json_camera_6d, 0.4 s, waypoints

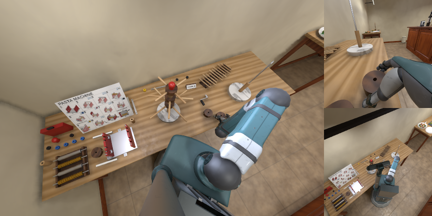R 495 69 934, -6 -33 94, 100 -7 3, 88, tips 15 -5 125, 24 99 126, 6 98 125. Base. Camera 1737, 0 -43 -90
{"arm": {"position": [0.495, 0.069, 0.934], "rotation": [-0.051, -0.940, -0.337, 0.997, -0.067, 0.035], "gripper": 0.088, "thumb": [0.015, -0.005, 0.125], "index": [0.024, 0.099, 0.126], "middle": [0.006, 0.098, 0.125]}, "base": [0.000, 0.000, 0.000]}

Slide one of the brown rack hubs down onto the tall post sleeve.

{"arm": {"position": [0.495, 0.069, 0.933], "rotation": [-0.050, -0.941, -0.336, 0.997, -0.064, 0.032], "gripper": 0.077, "thumb": [0.015, 0.001, 0.125], "index": [0.024, 0.092, 0.126], "middle": [0.006, 0.090, 0.125]}, "base": [0.000, 0.000, 0.000]}
